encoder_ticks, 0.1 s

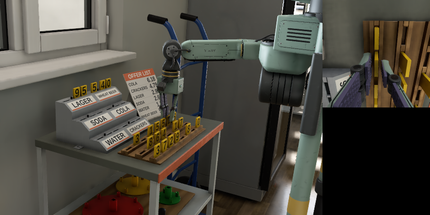R joints 72 96 -92 109 -84 86 -63, 679 -143 51, 0 0 -100, -99 -17 0, 16. Torso joints 619. Base. Camera -98 968 485, 57 -77 -28, -80 -60 5
2867,3144,1005,3288,1088,3032,1330,16,619,0,0,2048

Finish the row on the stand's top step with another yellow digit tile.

2867,3144,1005,3288,1087,3032,1330,0,619,0,0,2048
